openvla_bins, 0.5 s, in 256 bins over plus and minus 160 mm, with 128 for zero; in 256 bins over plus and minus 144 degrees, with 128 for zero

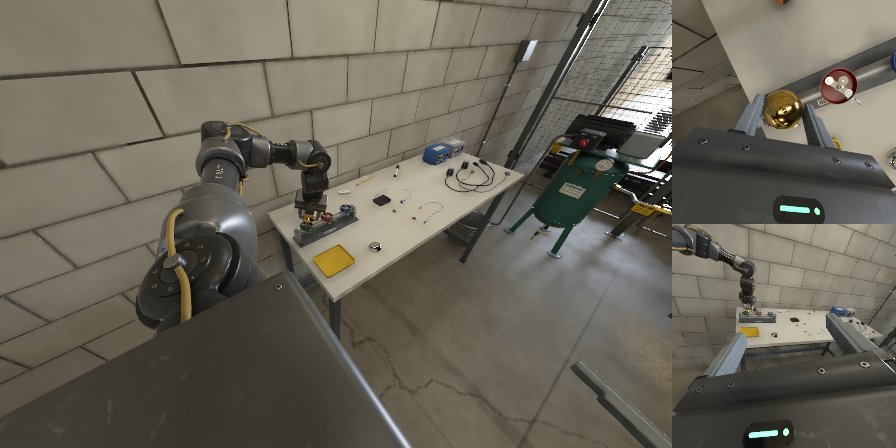R 321 131 237, -30 -57 76, 87 -50 -4, 110. L -106 -31 876, -19 51 84, 98 15 13, 54. Camera 661, 0 -75 -66

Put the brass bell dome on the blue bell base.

128 128 128 128 128 128 255 187 93 152 139 122 114 111
